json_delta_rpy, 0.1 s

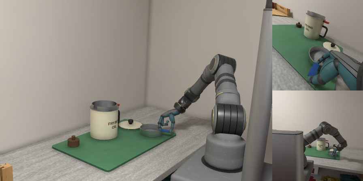R 422 -278 45, -10 41 -91, 99 9 -7, 26, tips 13 12 104, 13 64 105, 5 37 56. Base. Camera -180 993 560, 51 -83 -23, -85 -53 4

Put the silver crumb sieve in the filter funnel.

{"arm": {"position": {"x": -0.2, "y": 0.8, "z": 7.7}, "rotation": {"roll": 0.0, "pitch": 0.0, "yaw": -1.0}, "grip": 0.14, "middle": {"middle_x": 0.0, "middle_y": 0.1, "middle_z": -1.5}}}
